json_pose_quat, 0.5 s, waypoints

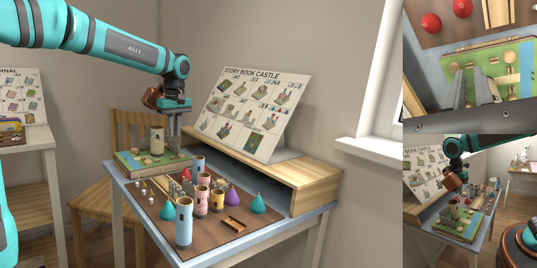R 507 334 146, 1 1 -100, -96 -29 -1, 14. Camera 335 -547 415, 28 91 -29, 96 -28 4
{"arm": {"position": [0.507, 0.334, 0.146], "rotation": [0.005, -0.804, 0.595, -0.002], "gripper": 0.014}}

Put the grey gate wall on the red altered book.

{"arm": {"position": [0.475, 0.124, 0.128], "rotation": [0.000, -0.804, 0.595, -0.005], "gripper": 0.018}}
